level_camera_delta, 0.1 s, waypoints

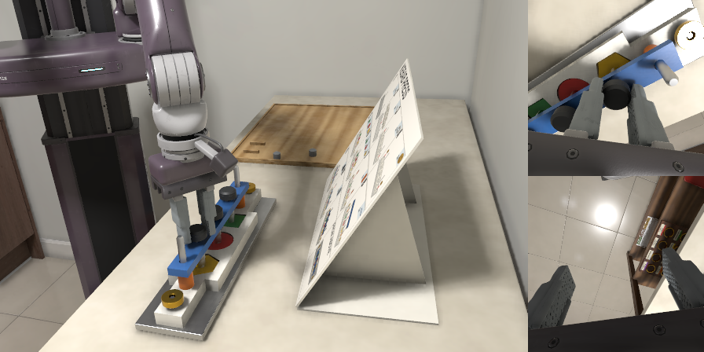R -491 154 744, 0 100 0, 98 0 22, 94. L -121 368 616, 0 100 0, -85 0 -53, 29. Base. Camera 465, -2 42 91, 100 6 0

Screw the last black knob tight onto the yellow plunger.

R501500500 L500501501501496500508 B500500500
